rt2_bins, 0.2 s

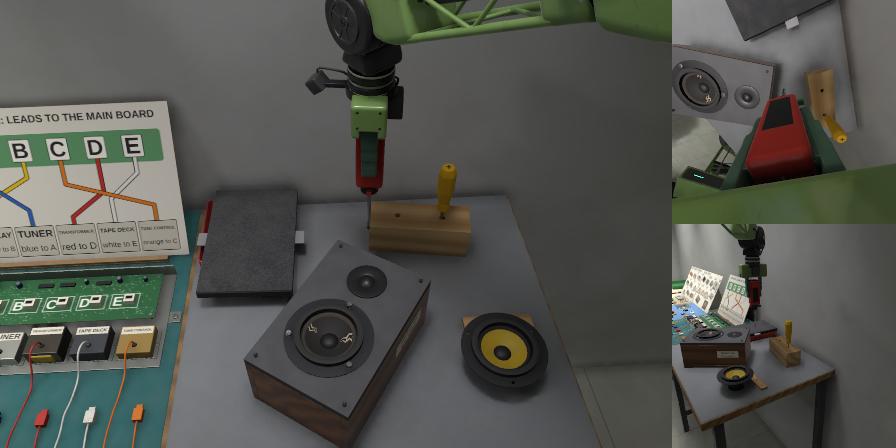R 910 1 283, -1 0 -100, 71 -70 -1, 41. Base. Camera 423 446 840, 55 -42 -72, -63 -78 -2

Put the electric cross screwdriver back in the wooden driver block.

0 140 95 122 128 128 128 177 128 128 128
